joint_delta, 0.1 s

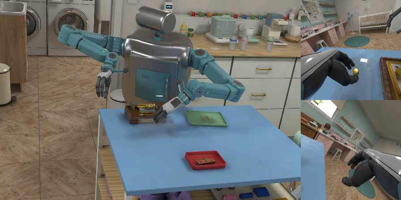R joints 130 48 -118 138 26 -77 115, 559 -157 938, 49 13 -86, 87 -13 47, 41, tips 15 19 124, 24 75 125, 6 75 126. L joints 81 50 -60 101 86 -57 31, 579 135 880, -20 -47 -86, -92 39 0, 28, tips 15 -27 123, 24 -70 125, 7 -70 125. Torso joints 164. Base. Camera 2238 413 1680, -90 -18 -39, -23 97 9

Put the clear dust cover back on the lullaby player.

R500500500500500500500499t499500500 L495497496502489504512505t499504501i500499500m500499501 B500500500
